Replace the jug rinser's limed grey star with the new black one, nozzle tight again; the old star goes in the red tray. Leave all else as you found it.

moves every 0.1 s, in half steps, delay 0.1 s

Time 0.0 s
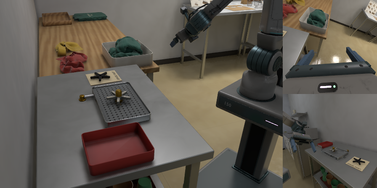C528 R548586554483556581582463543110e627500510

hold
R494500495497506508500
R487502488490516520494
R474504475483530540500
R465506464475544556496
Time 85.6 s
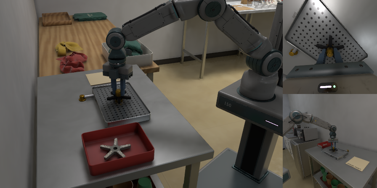C528 R476624481500600499588500453026e558535484

R497502500500618500500
R497502500500618500500e502514464
R497502500500620500500
R497502500500620500500
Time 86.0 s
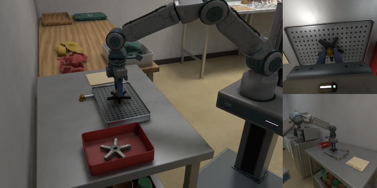C528 R476624481500600499514499401026e559538476

R497502500500618500500
R497502500500618500500
R497502500500618500500
R499502502500620500500
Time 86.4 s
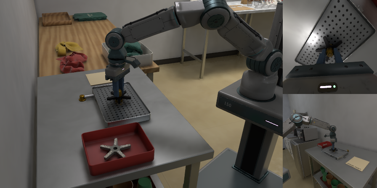C528 R476624481500600499445499417026e559540472

R499502502500620500500
R499502502500620500500e501522468
R499502502500618500500
R499502502500618500500
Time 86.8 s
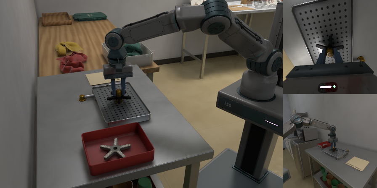C528 R476624481500600499400500496026e559544465

R500502503500618500500
R500502503500620500500
R500502503500620500500e502524474
R502502501500618500500
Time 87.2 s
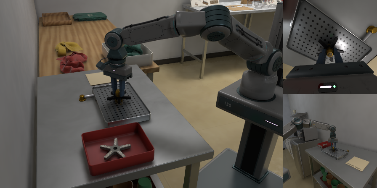C528 R476624481500600499430501572026e559548460

R502502501500618500500
R502502501500612500500
R502502501500572500500
R502502501500530500500
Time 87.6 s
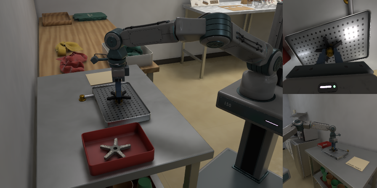C528 R476625481500600499494501600026e559552457

hold
hold
R502502501500452500511e503494502
R502502501500406500500
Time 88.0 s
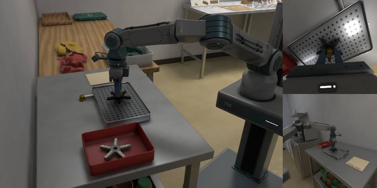C528 R476625481500600499508501600026e559552457

R500500500500382500500
R500498500502380501500
R500498500502380501500e503478520
R500500500500380500500
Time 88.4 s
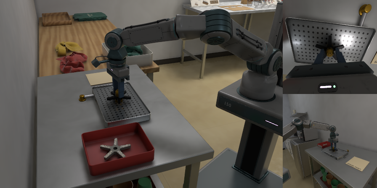C528 R476625481499600500431500573037e560547461

R500500500501382498500
R499498502500382500500
R500498500500382500500
R500500500500382500500e499484522
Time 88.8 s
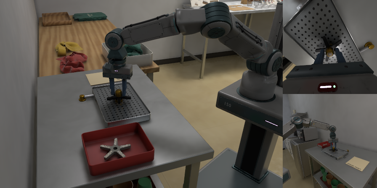C528 R476624481500600499400500508037e559544465

R500500500501382498500
R500500500501388498500
R500498500500430500500
R500500500500484500477
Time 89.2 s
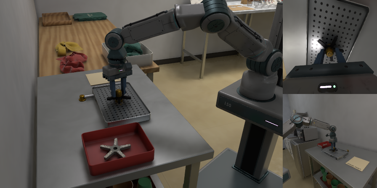C528 R476624481500600499431500427037e559540471

R501502498500546500500
R500502500500592500500
R500502500500614500500
R500502500499620502500
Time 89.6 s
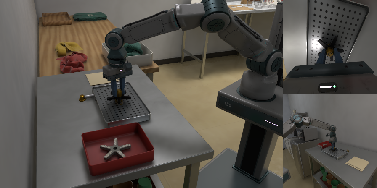C528 R476624481500600499414500449026e559541469

R500502500499620502500e501522468
R500502500499618502500
R498502499499618502500
R498502499499616502500
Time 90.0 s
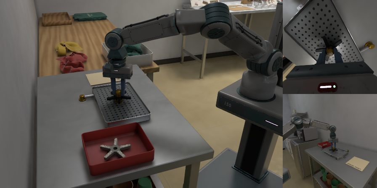C528 R476624481500600499408500539026e559547462

R498502499499596502500
R498502499499574502500
R498502499499562502500
R498502499500560500500e499518484
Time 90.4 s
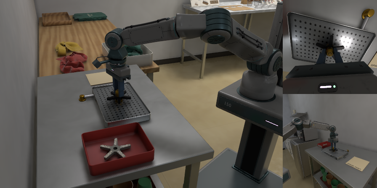C528 R476625481500600499444501583026e559549460

R500502500500562500500
R500502500500562500500
R500500500500562500500
R500500500500556500500
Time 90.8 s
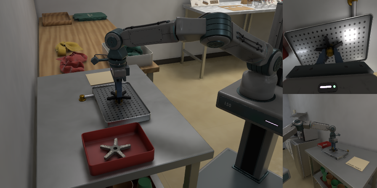C528 R476625481500600499487501599026e559552457

R500500500500538500500
hold
hold
hold
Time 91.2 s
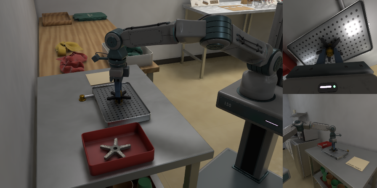C528 R476625481500600499508501600026e559553456

R500500500500502500524
hold
hold
hold
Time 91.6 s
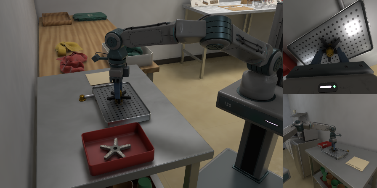C528 R476625481500600499508501600050e559553456

R500488500
R500468500
R502444501500498507504
R508426503498494519500
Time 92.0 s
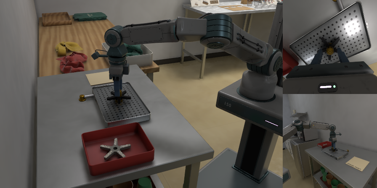C528 R476621481499600499508501600054e559552457

R515426504496490532506e570430480
R520438503495486544500
R522456504496484549506
R524460505499484552500
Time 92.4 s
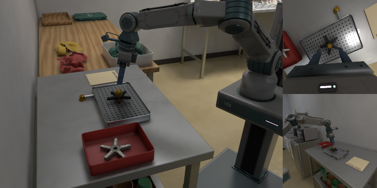C528 R479606482471596494498505600066e577534454

R524460505502484551507
R524460505502484551500
R524462505503486550505
R522464507505488546500e574428575
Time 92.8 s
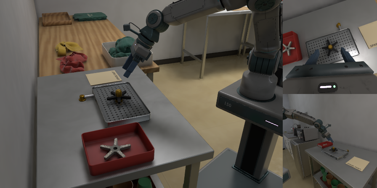C528 R483599482443582490487503599078e591522457

R521470506504492538500e556444572
R515480506504494528500e535464554
R509488504502496517500e519480532
R502496501502498507500
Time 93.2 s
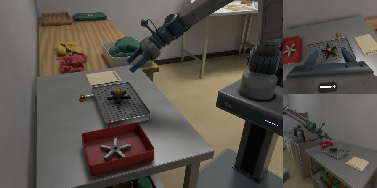C528 R487594483425565488481497598078e603510471

R500498500502500501503
hold
hold
hold
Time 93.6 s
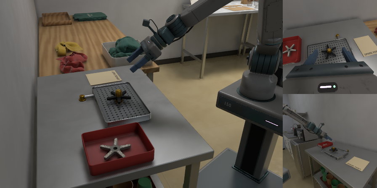C528 R487593484424564488481496598081e604509473

hold
hold
hold
hold
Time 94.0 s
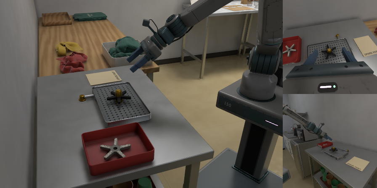C528 R487593483424564488481496598081e604509473

hold
hold
hold
hold
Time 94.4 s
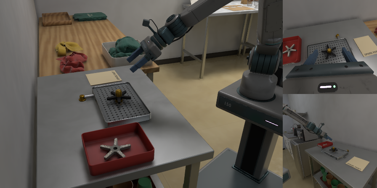C528 R487593483424564488481496598081e604509473

done
